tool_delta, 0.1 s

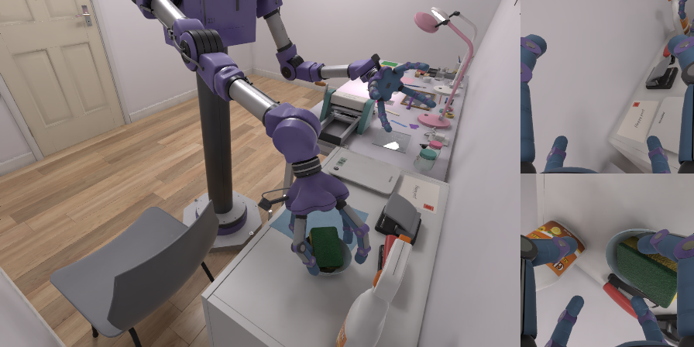R 174 497 384, 33 82 -46, 71 10 69, 113, tips 0 -66 179, 66 0 179, 0 66 179, -66 0 179. L 493 342 884, 16 7 -98, -97 -17 -17, 195, tips 0 110 179, 110 0 179, 0 -110 179, -110 0 179. Camera 1388, 2 60 80, 100 -4 0

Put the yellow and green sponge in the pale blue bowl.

R496499496500499500501t500500500i501499500m500500500r500500500
